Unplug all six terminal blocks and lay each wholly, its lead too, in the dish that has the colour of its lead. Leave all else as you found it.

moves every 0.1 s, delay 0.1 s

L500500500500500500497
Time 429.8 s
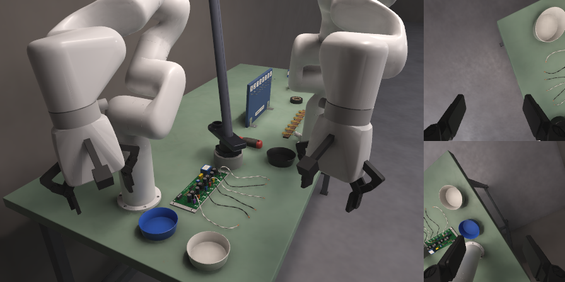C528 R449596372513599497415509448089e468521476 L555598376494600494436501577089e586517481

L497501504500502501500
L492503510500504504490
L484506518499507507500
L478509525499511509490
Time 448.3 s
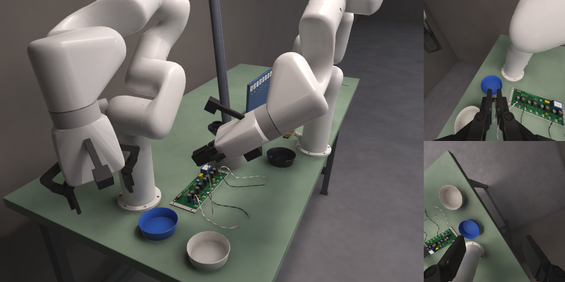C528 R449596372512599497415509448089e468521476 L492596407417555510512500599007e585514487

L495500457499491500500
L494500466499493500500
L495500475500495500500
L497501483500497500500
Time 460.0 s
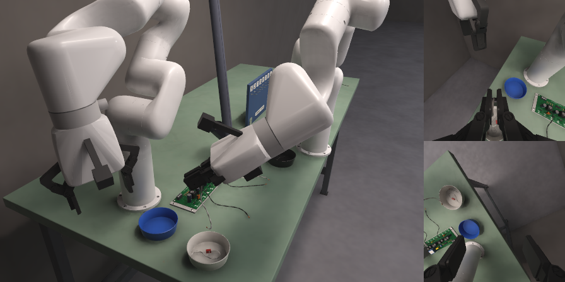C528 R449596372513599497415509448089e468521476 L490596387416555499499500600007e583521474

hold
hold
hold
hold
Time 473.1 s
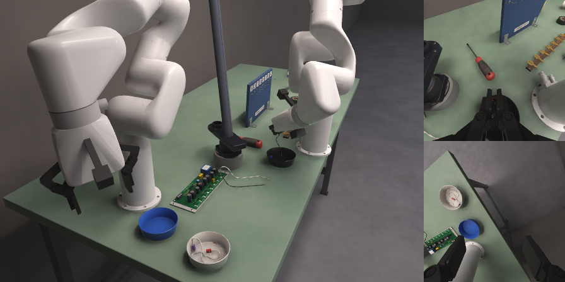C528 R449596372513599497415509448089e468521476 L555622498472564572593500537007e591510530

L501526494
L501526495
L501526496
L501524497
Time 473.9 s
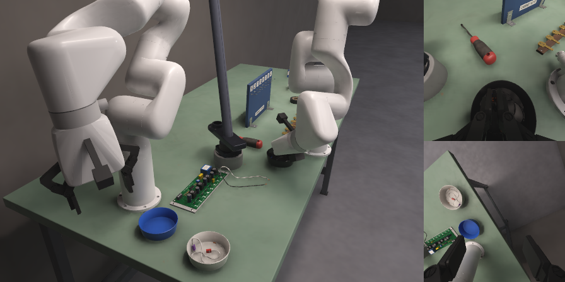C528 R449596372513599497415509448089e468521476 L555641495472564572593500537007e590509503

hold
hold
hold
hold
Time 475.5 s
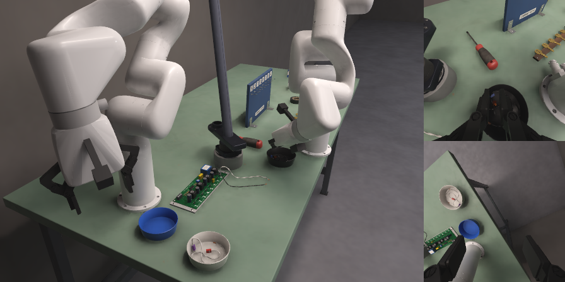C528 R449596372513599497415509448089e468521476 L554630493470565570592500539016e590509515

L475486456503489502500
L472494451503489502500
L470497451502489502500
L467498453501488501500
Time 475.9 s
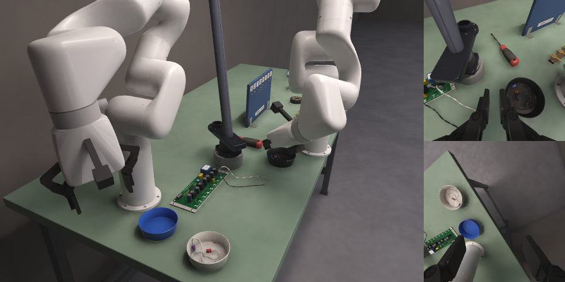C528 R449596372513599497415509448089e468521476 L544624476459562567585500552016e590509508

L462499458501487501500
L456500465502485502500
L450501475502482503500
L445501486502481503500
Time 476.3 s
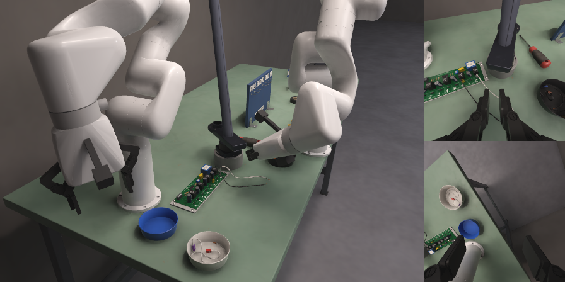C528 R449596372512599497415509448089e468521476 L528624460446559560574500567016e590511495

L446502495501481503500
L451504499501481502500
L461510502501483502500
L473518502501489501500
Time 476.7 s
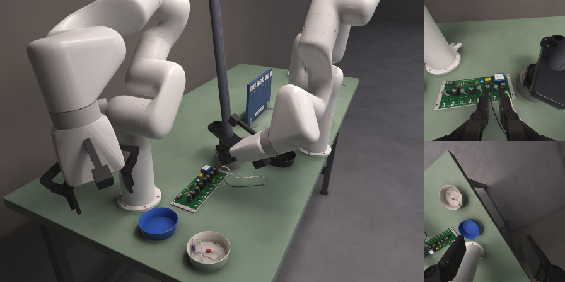C528 R449596372513599497415509448089e468521476 L508625458431556546556500583016e587512492

L484526502501493501500
L492526501500496501500
L498524501
L500520501499499500500
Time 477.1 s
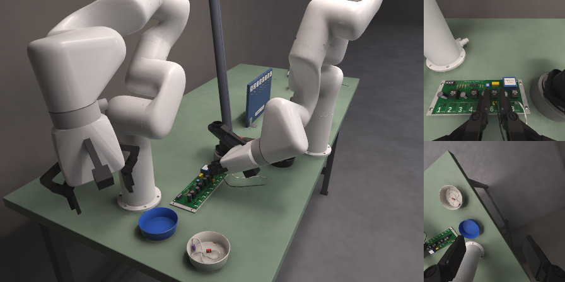C528 R449596372513599497415509448089e468521476 L502634458426554541548499588016e584516484

L500518501
L500516500
L500512500
hold
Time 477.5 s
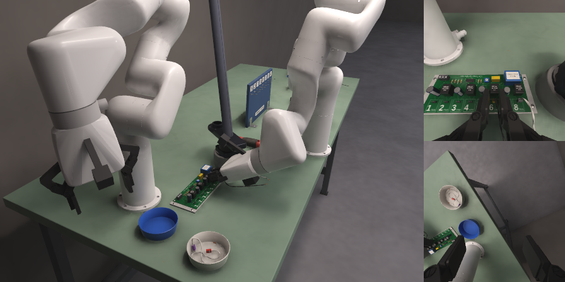C528 R449596372513599497415509448089e468521476 L502641458426554540548500588016e582519478

hold
L500500501
hold
L500500501500500500484
L500500500
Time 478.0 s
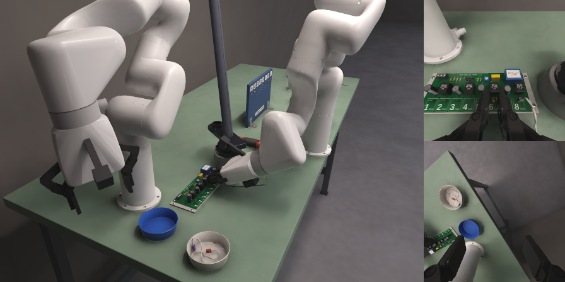C528 R449596372513599497415509448089e468521476 L502642458426554540548500588016e582520477

hold
hold
hold
hold
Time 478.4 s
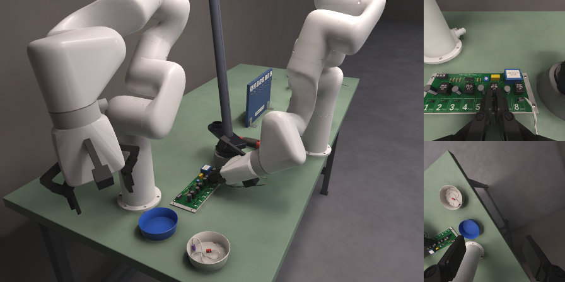C528 R449596372513599497415509448089e468521476 L502642458426554540548500588008e582520477

hold
hold
L500499500
L500494500
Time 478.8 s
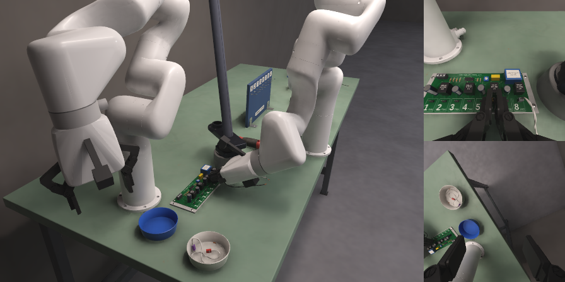C528 R449596372513599497415509448089e468521476 L502642458426554540548500588007e582520477

L500487500
L501476499
L504468499500501500500
L509460498500504499500
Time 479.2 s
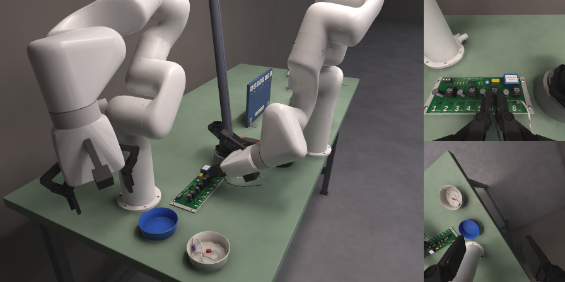C528 R449596372513599497415509448089e468521476 L502636458426555540547500588007e583517481

L513452497499507499500
L515447496499509499500
L517445497500510499500
L522447499500511499500
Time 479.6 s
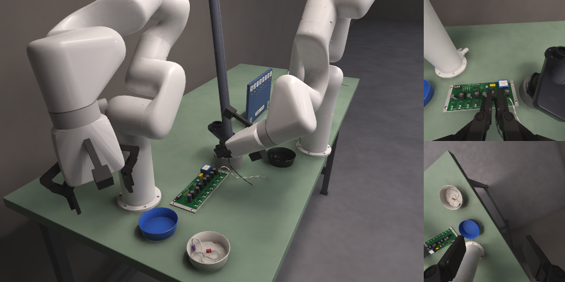C528 R449596372513599497415509448089e468521476 L507616457431556545555501584007e587511497

L528450503500512499500
L537460508499515499500
L545470514499517498500
L549483521499518498500
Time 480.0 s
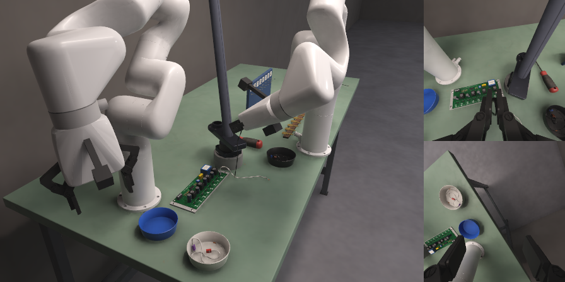C528 R449596372513599497415509448089e468521476 L519598459440559554568502573007e589509511

L550493527499518498500
L547499535499517498500
L543500540499515498500
L537501546499513498500
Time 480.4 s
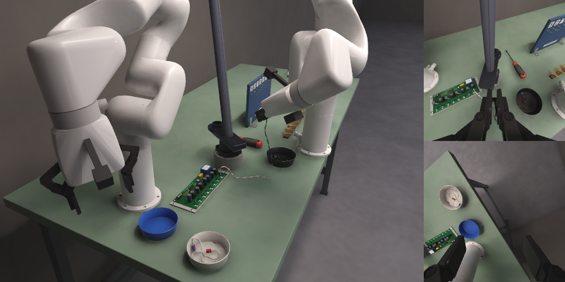C528 R449596372513599497415509448089e468521476 L538595471454562564582502557007e590509520

L532501548500511498500
L527501548500510498500
L523500543500509498500
L518500536500508499500e500514536
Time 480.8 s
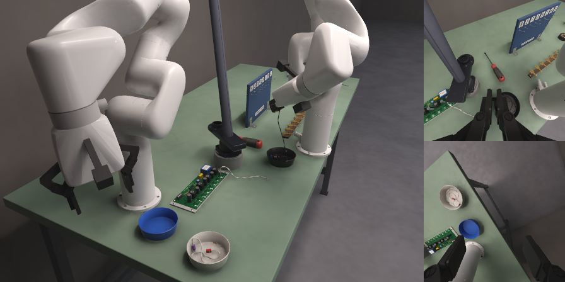C528 R449596372513599497415509448089e468521476 L551596489465564569590501545007e591512538

L515500530500506499500
L511501521500504499500
L507500513500503500500
L503500507
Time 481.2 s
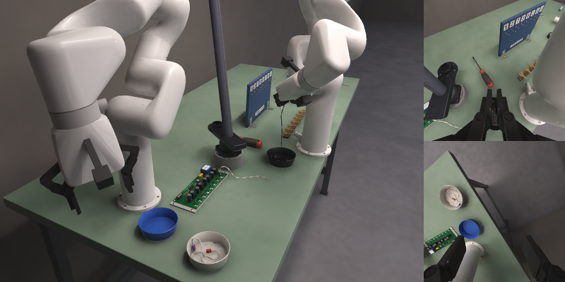C528 R449596372513599497415509448089e468521476 L556596500471565570592500538007e591518551

hold
hold
hold
hold
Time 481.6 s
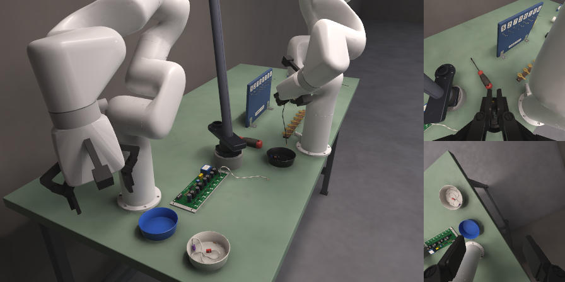C528 R449596372513599497415509448089e468521476 L557596501471564571593500537007e592519553

hold
hold
hold
hold
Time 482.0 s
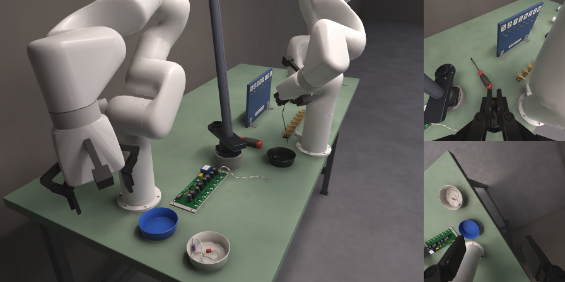C528 R449596372513599497415509448089e468521476 L557596501471564571593500537007e592519552

hold
hold
hold
hold
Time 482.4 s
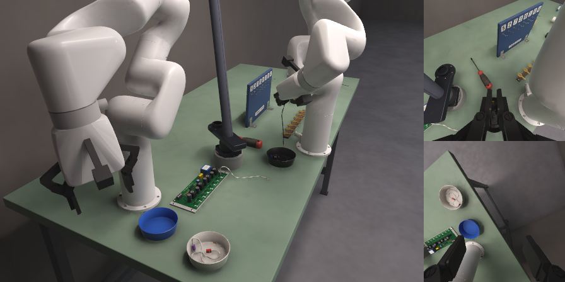C528 R449596372513599497415509448089e468521476 L557596501471564571593500537007e592519552

hold
hold
hold
hold
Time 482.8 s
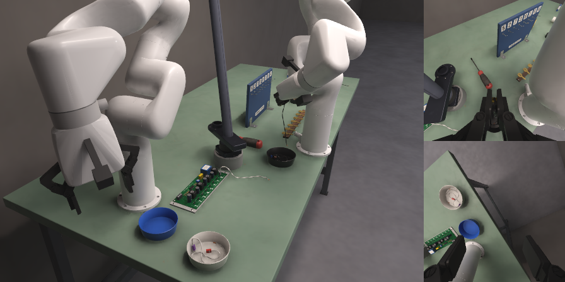C528 R449596372513599497415509448089e468521476 L557596501471564571593500537007e592519552

hold
hold
hold
hold
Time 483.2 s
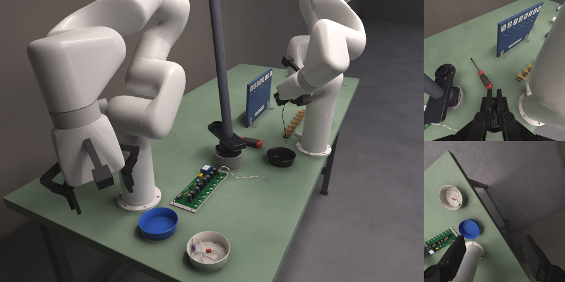C528 R449596372513599497415509448089e468521476 L557596501471564571593500537007e592519552

hold
hold
hold
hold
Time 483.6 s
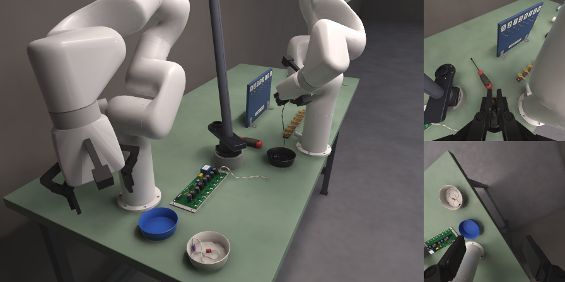C528 R449596372513599497415509448089e468521476 L557596501471564571593500537007e592519552

hold
hold
hold
hold
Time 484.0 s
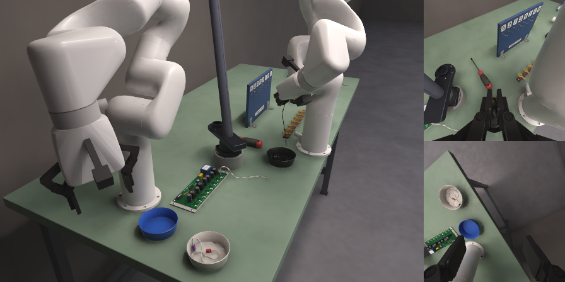C528 R449596372513599497415509448089e468521476 L557596501471564571593500537007e592519552

hold
hold
hold
hold
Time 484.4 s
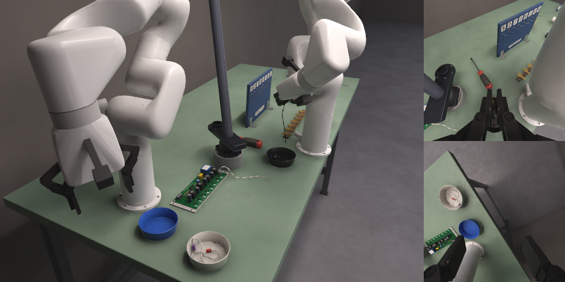C528 R449596372513599497415509448089e468521476 L557596501471564571593500537007e592519552

hold
hold
hold
hold
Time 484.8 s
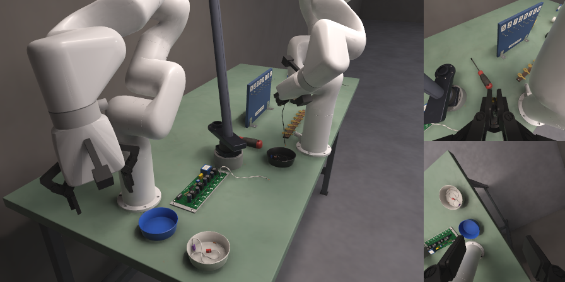C528 R449596372513599497415509448089e468521476 L557596501471564571593500537007e592519552

hold
hold
hold
hold
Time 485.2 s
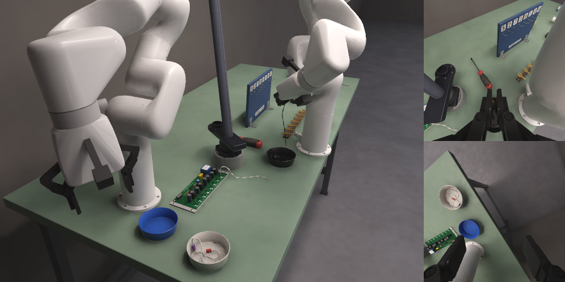C528 R449596372513599497415509448089e468521476 L557596501471564571593500537007e592519552

hold
hold
hold
hold
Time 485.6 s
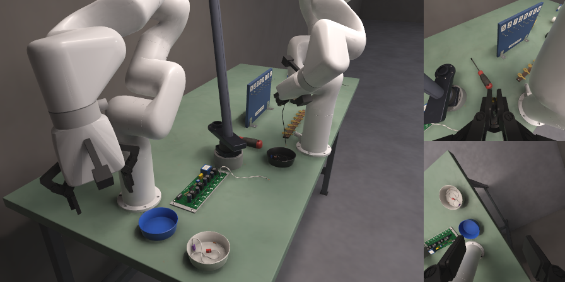C528 R449596372513599497415509448089e468521476 L557596501471564571593500537007e592519552

hold
hold
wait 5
L501507500
L502516499
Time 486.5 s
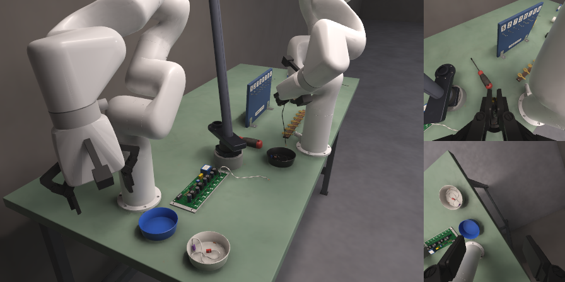C528 R449596372513599497415509448089e468521476 L557596501471564571593500537007e592519552

L502525499
L502528499
L502530500
L502529499
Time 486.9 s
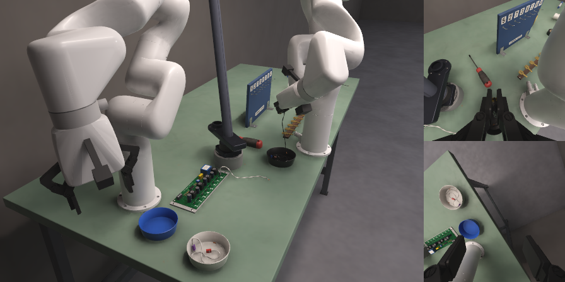C528 R449596372513599497415509448089e468521476 L557604501472564572593500537007e591516548

L502527498
L503527498
L504527497
L505526497
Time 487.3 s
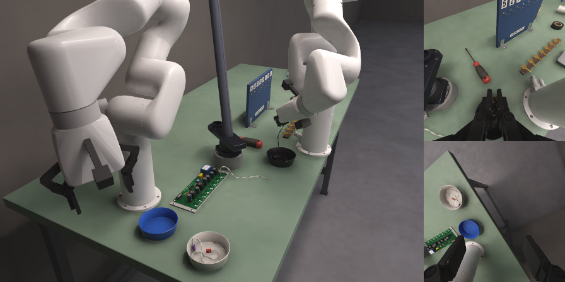C528 R449596372513599497415509448089e468521476 L558615500472564571593500537007e591513539

L506526496
L505526496
L505526497
L504526497
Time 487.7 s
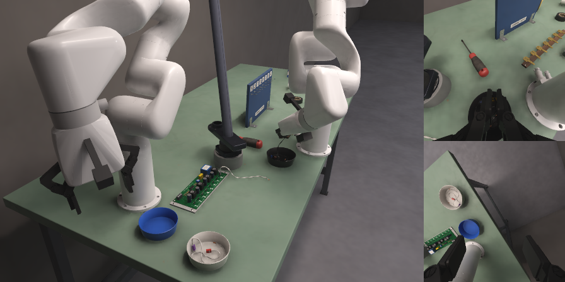C528 R449596372513599497415509448089e468521476 L560626499471564571593500537007e590510527

L503525498
L502524499
L501521500
L501517500
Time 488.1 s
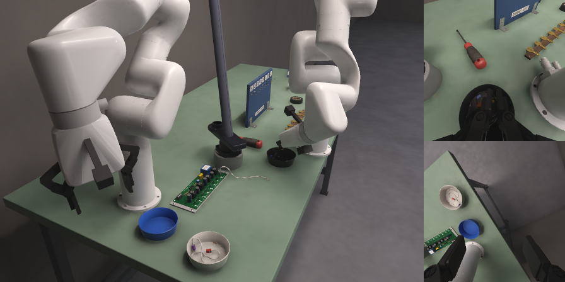C528 R449596372513599497415509448089e468521476 L562636498471564571593500537007e590509513

L500509500
L500503500
hold
hold
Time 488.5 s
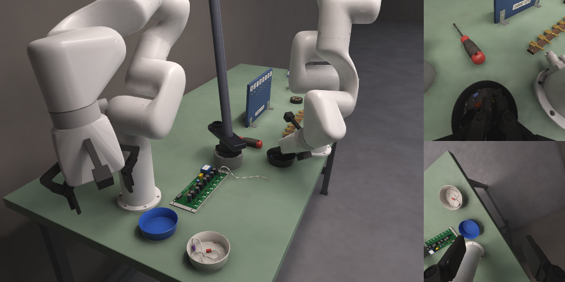C528 R449596372513599497415509448089e468521476 L562641498471564571593500537007e590509507

hold
hold
L500500500500500500510
L500500500500500500509
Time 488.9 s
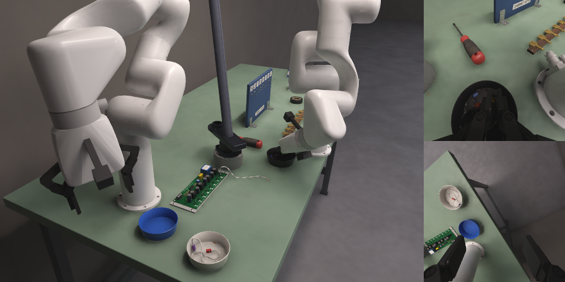C528 R449596372513599497415509448089e468521476 L562641498472565571593500537007e590509507

hold
hold
hold
L500493500
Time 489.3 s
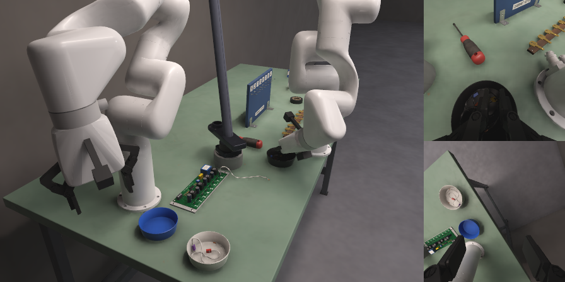C528 R449596372513599497415509448089e468521476 L562641498472565571593500537016e590509507

L500485499
L500475499
L500469500
L500471500
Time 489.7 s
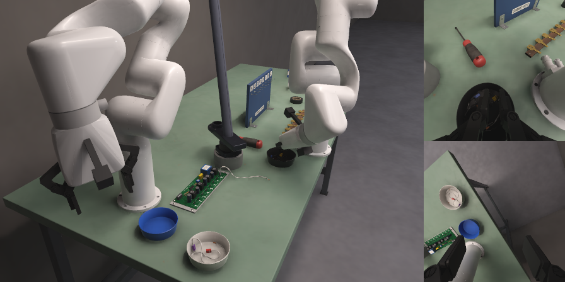C528 R449596372513599497415509448089e468521476 L562635498471565571593500537016e590509516

L500479500
L500488500
hold
hold
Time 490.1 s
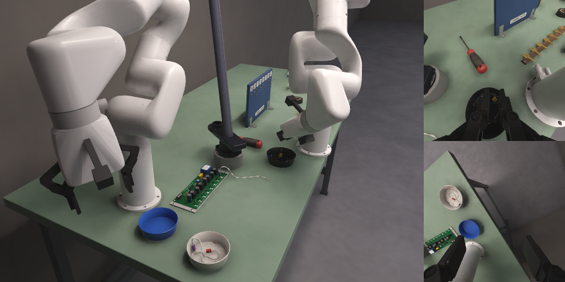C528 R449596372513599497415509448089e468521476 L562626498472565570593500537016e591510528

hold
L499507506501500500484
L499515511
L499521512
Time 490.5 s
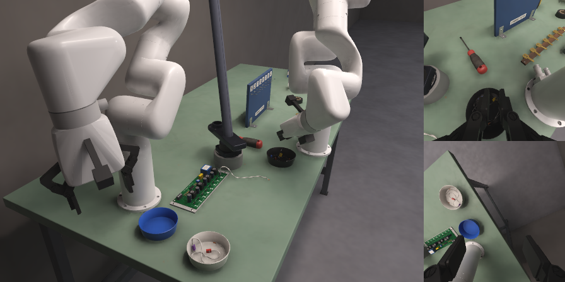C528 R449596372513599497415509448089e468521476 L562627498471565571593500537016e591509527

L500522507
L501521501
L503519496499500500500
L504517491
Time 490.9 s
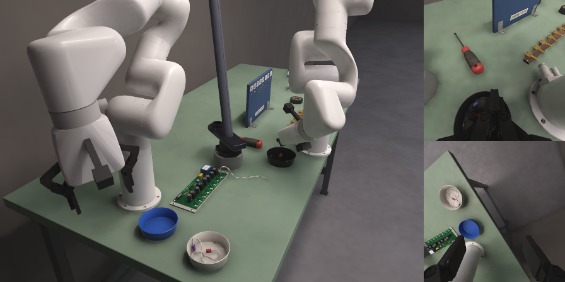C528 R449596372513599497415509448089e468521476 L562635502472563572593500537000e590509517

L505514491
L503509492
hold
L500496498
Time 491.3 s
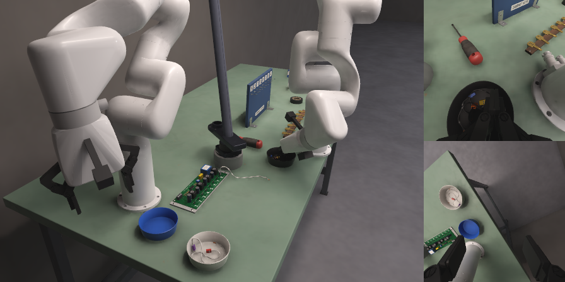C528 R449596372513599497415509448089e468521476 L563641498471564571593500537000e591509506

L500487499
L500476499
L500468499
L500470498
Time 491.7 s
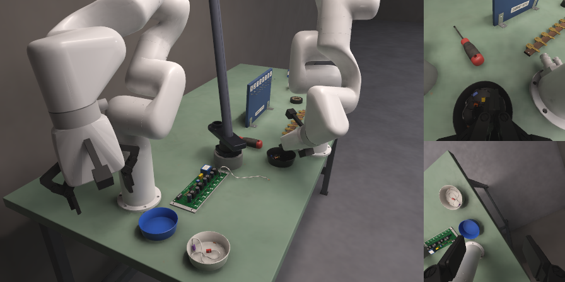C528 R449596372513599497415509448089e468521476 L563636498472565571593500537000e591508514

L500477498e496503526
L500487500
hold
hold
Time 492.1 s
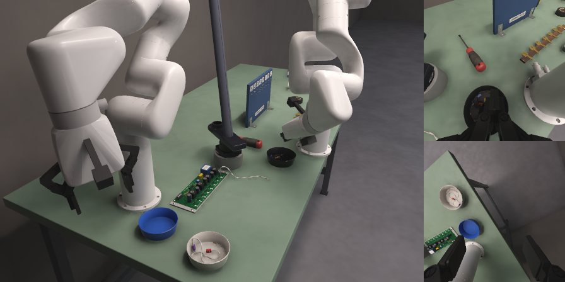C528 R449596372513599497415509448089e468521476 L563627497471565570593500537000e590509526

hold
L495500491501498501521
L488501481502495501500
L480501468503491502500
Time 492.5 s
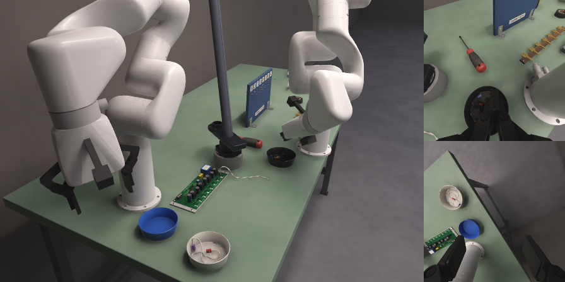C528 R449596372513599497415509448089e468521476 L562627496471564571593500538000e590509524

L475502460503488503500
L472502453503486504500
L470502452504485504500
L467503453504483504500
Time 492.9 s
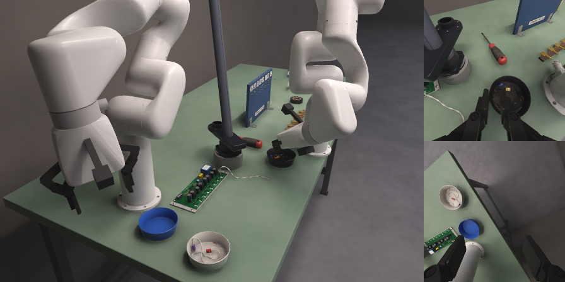C528 R449596372512599497415509448089e468521476 L553627481458560569586501551021e591509507

L465505458505483505500
L462507467505483505500
L459509477505484505500
L456510490505485505500
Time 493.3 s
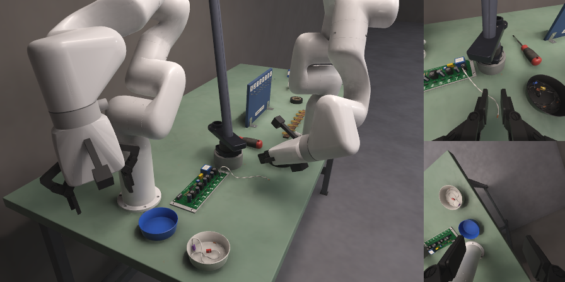C528 R449596372512599497415509448089e468521476 L539629464441552561573502569021e592513490

L456512500505486505500
L461511506504488504500
L470510508502489503500
L476509508501491502500
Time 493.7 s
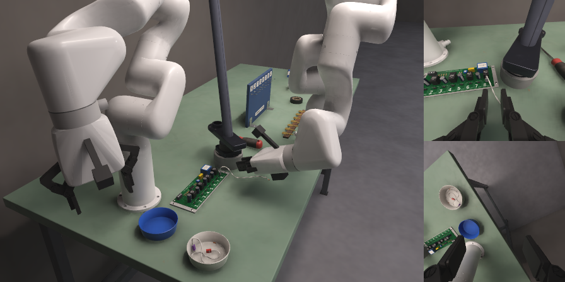C528 R449596372513599497415509448089e468521476 L522634463427544553559500581021e590516481

L480510510500493501500
L482509508500494500500
L484509507499495500500
L486509507
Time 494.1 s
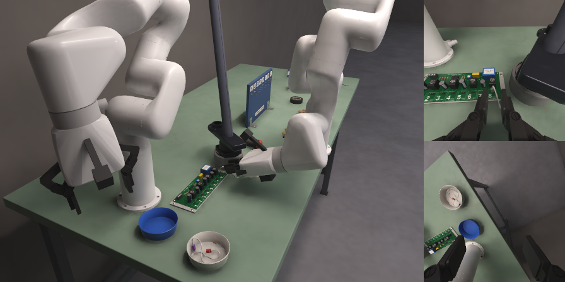C528 R449596372513599497415509448089e468521476 L514637466422542546550500586021e588518479

L489508505500498500500
L490508504
L493507503
L496505501
